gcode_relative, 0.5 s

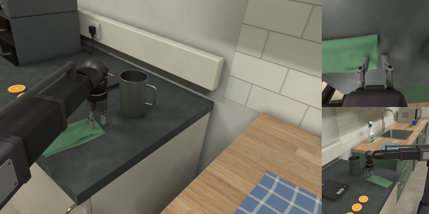R 389 -631 877, -1 0 -100, -20 -98 0, 29. Camera -189 -206 1398, 51 -68 -53, -76 -65 9

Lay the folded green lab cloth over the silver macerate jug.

G91 G1 X-0.3 Y0.0 Z-3.5
